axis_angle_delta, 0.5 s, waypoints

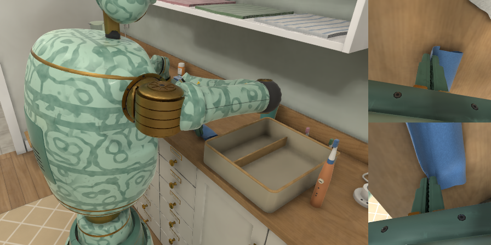R 407 8 29, 26 -3 -97, 96 -11 26, 2. L 423 233 32, 24 -3 -97, 96 -10 24, 2. Base. Camera -200 -707 600, 52 70 -49, 81 -58 3

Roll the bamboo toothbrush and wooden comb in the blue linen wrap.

right position: -1.9 -0.3 -0.4; rotation: -0.77 0.56 -0.30 0.1; gripper: 0.3
left position: -1.8 -0.4 -0.4; rotation: 0.17 0.90 -0.40 0.1; gripper: 0.3
base: 0.0 0.0 0.0
